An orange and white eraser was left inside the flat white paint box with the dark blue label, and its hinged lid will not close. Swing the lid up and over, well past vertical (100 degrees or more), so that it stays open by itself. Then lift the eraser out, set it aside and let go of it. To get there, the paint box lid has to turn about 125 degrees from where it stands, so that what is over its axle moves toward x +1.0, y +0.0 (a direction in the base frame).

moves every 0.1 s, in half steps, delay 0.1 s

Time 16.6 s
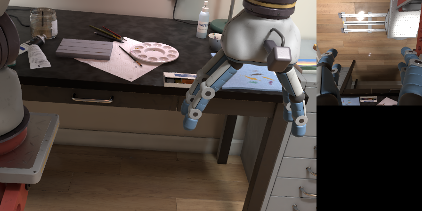C531 R535571361500600499400500499126t518426647i518574647m482574647r482426647e455473398

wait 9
R501500503
R499504518501494498500t500504500i500496500m500496500r500504500
R501510538501488498500t500507500i500493500m500493500r500507500
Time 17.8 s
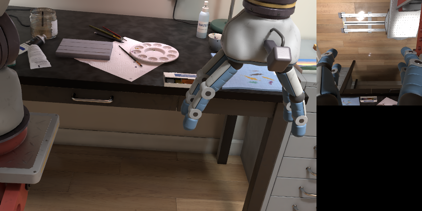C531 R535571361500600499400500499126t518426647i518574647m482574647r482426647e455473398

R502516565504480498500t500510500i500491500m500491500r500510500
R502524589505474496500t500510500i500490500m500490500r500510500
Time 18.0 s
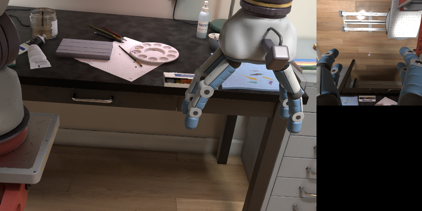C531 R535571363501600500400501496126t518429647i518571647m482571647r482429647e455473399

R500526604506468494500t500508500i500490500m500490500r500510500
R502528609507466495500t500506500i500489500m500489500r500510500
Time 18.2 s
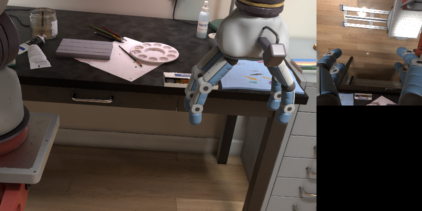C531 R535574373502600501401502486110t518437647i518563647m482563647r482437647e454472402

R502528612507466495500t500505500i500489500m500489500r500511500
R502528612508466493500t500506500i500489500m500489500r500511500
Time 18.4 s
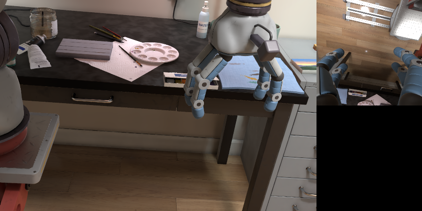C531 R536576384503600503403504474099t518442647i518557647m482557647r482443647e452471405

R501528614508466493500t500507500i500489498m500489498r500511498
R502528612507466495500t500508499i500489493m500489493r500511493
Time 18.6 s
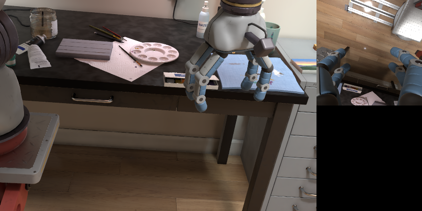C531 R536579395505600506407507463089t518445647i518550647m482550647r482450647e452471407

R502528612507466495500t500508500i500489489m500489489r500511489
R502528612508466493500t500508496i500490486m500490486r500510486
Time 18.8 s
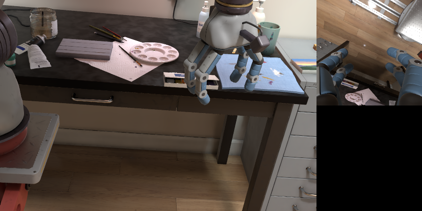C531 R536582407505599509412509452076t518450647i518542645m482542645r482458645e452471410

R502528612508468493500t500509493i500491490m500491490r500509490
R502530612507466495500t500509490i500496495m500496495r500504495
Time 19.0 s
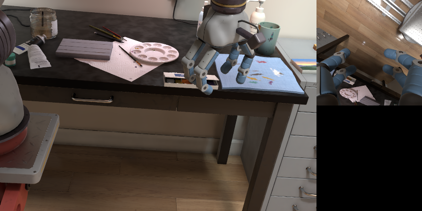C531 R537584415506599511417511445067t518454647i518536638m482536638r482464638e454471412

R503530610507466495500t500509488i500496498m500496498r500504498
R503528610508466493500t500509491
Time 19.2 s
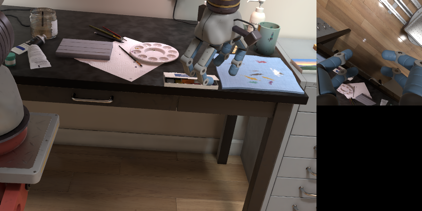C531 R537588430506599515426515434053t518462640i518530631m482530631r482469631e456472415

R503528610508466493500t500507498i500496499m500496499r500504499
R503528610508464493500t500504504i500488496m500488496r500512496
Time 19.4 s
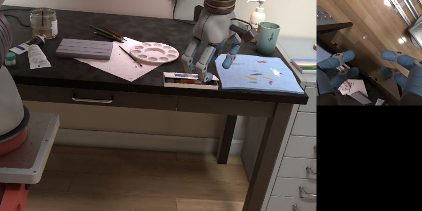C531 R537590438506598517433517428047t518467634i518529631m482529631r482471631e458473418

R503528603508462493500t500496501i500500501m500500501r500500501
R502526596508462493500t500499496i500503501m500503501r500497501
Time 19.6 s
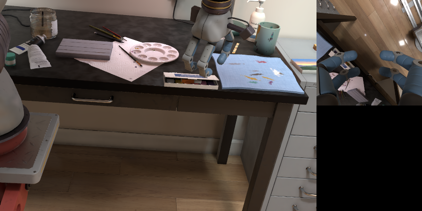C531 R538594452506598521445521419038t518471634i518525629m482525629r482475629e461474422

R502528589508464493500t500501496
R502528589508466493500t500502499i500498499m500498499r500502499
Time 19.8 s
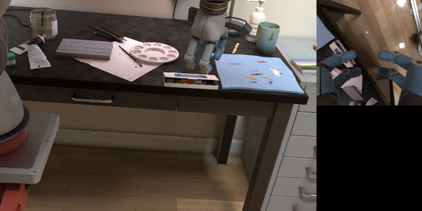C531 R538596460505597523455523414039t518469634i518524630m482524630r482476630e465476426

R503532594507472495500t500506499i500489496m500489496r500511496
R504538601505476496500t500499499i500501500m500501500r500499500
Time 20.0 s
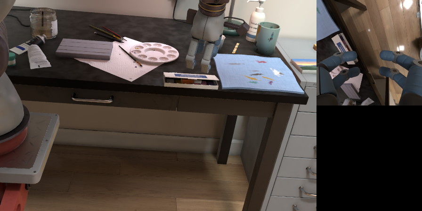C531 R538599471504596527469527409040t518471631i518527630m482527630r482473630e468478430

R504546606505478496500t500500499
R502550605506474494500t500499500
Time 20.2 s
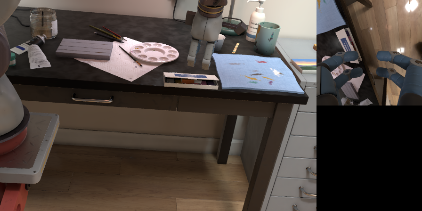C531 R538603481503596529477529407032t518473631i518521628m482521628r482479628e471481435

R503552599507472495500
R503550587507472495500
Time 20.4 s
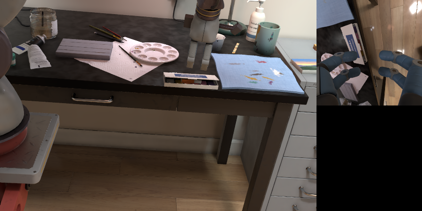C531 R539608492502595530486530406039t518472630i518527630m482527630r482473630e475485441

R502540565506478497500
R500528544504484498500
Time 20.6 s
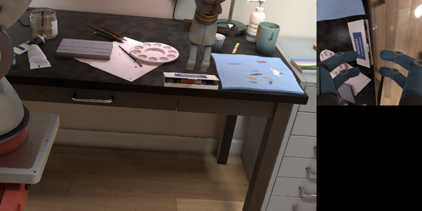C531 R539613502500595533496533406040t518472630i518527630m482527630r482473630e479489446

R500512523
hold
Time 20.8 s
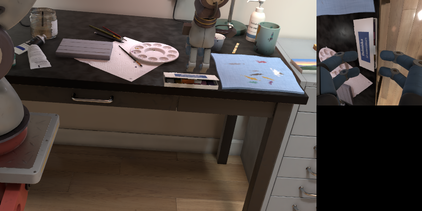C531 R539616507499594534502534406040t518472631i518527630m482527630r482472630e481492450

hold
hold
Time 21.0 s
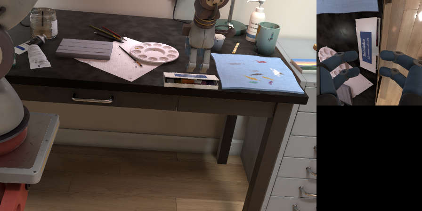C531 R539617508498594534503534406040t518472631i518527630m482527630r482472630e482493450

R507510500
R513524501
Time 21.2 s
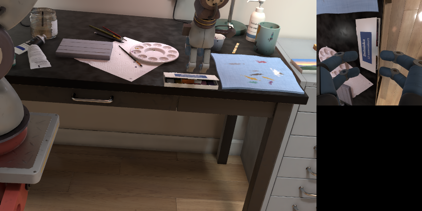C531 R539617508498594534503534406040t518472631i518527630m482527630r482472630e482493450

R509546505
R499560509
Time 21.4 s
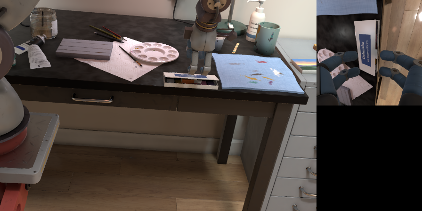C531 R541620508499594534503534406040t518472631i518527630m482527630r482472630e483494451

R493562512
R493548512
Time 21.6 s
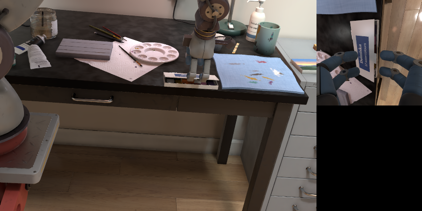C531 R540627509498594534503534406040t518472631i518528630m482528630r482472630e486497453

R494530515
R496518519
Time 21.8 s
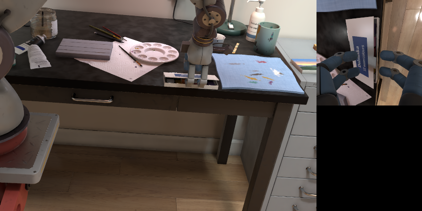C531 R540630510498594534503534406040t518472631i518528630m482528630r482472630e488500455

R497502521
R499490522
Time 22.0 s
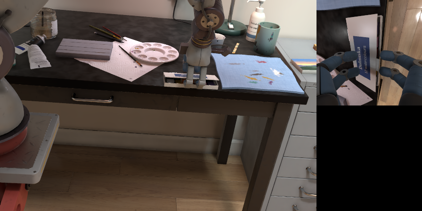C531 R539632512498594534503534406040t518472631i518528630m482528630r482472630e488502457

R499478525
R499472530
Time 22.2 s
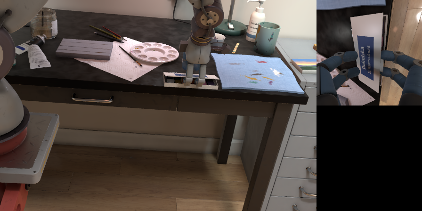C531 R539631514499594534503534406040t518472631i518528630m482528630r482472630e488502458

R496464535
R498460540
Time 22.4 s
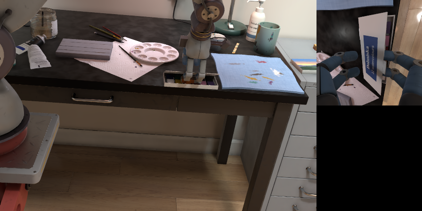C531 R539629517498594534503534406040t518472631i518528630m482528630r482472630e487501458

R499460550
R498468559
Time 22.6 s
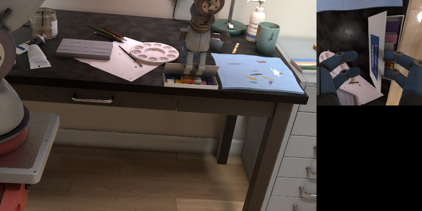C531 R539624522499594534503534406040t518472631i518528630m482528630r482472630e485500459

R497484565
R498500568
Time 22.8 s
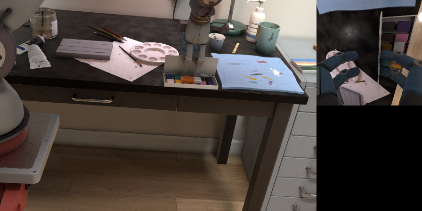C531 R539621528499594534503534406040t518472631i518528630m482528630r482472630e483500461

R497516561
R498528552
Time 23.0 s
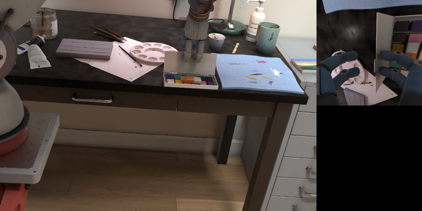C531 R538621535499594534503534406040t518472631i518528630m482528630r482472630e483502465

R500532537
R499526525
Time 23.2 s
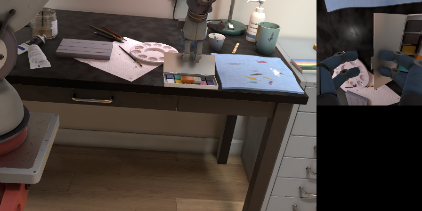C531 R538624540499594534503534406040t518472631i518528630m482528630r482472630e484506468

R499502506
R500476493
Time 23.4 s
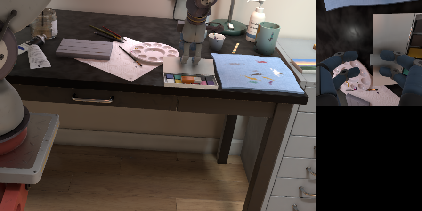C531 R538627542498594534503534406040t518472631i518528630m482528630r482472630e485508470

R502452473497500498500
R505446455491498499500
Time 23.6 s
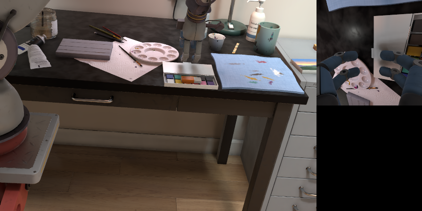C531 R538625541499594534503534406040t518472631i518528630m482528630r482472630e484507470

R507460432482500499500
R508484417475500499500
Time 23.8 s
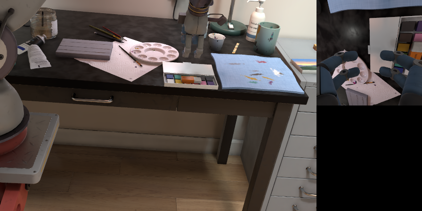C531 R539618535499595530504530405040t518472631i518528630m482528630r482472630e482503467

R507510412468500500500
R509526415463500500500
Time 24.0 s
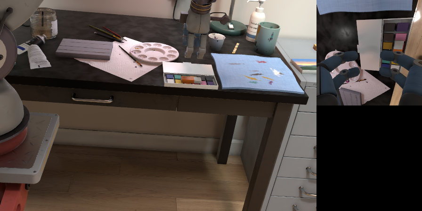C531 R539617529499597524503524403040t518472631i518528630m482528630r482472630e481500464

R507534432466500499500
R504528454473500498500
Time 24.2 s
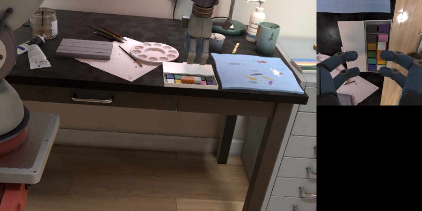C531 R540620518500600509503509400040t518472631i518528630m482528630r482472630e482501463

R501518475484500500500
hold
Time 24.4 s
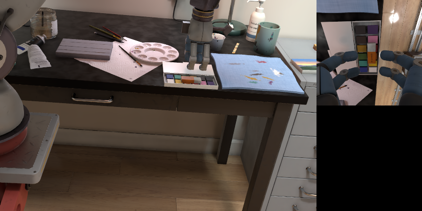C531 R540622514500600503503503400040t518472631i518528630m482528630r482472630e483502464

hold
hold
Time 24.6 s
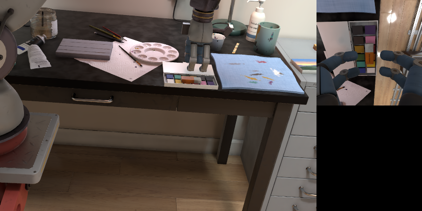C531 R541623513500600500503500400040t518472631i518528630m482528630r482472630e483503465

R498514499t500504500i500497500m500497500r500503500
R497530498t500503500i500498500m500498500r500502500
R494540499t500505499i500495499m500495499r500505499
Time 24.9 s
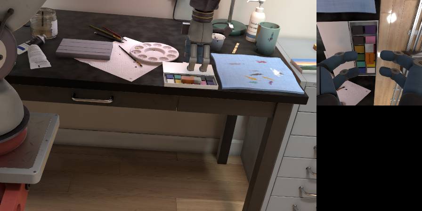C531 R540624513500600500503500400039t518473631i518527630m482527630r482473630e483503465

R496540500t500501500i500498500m500498500r500502500
R496536500i500498500m500498500r500502500
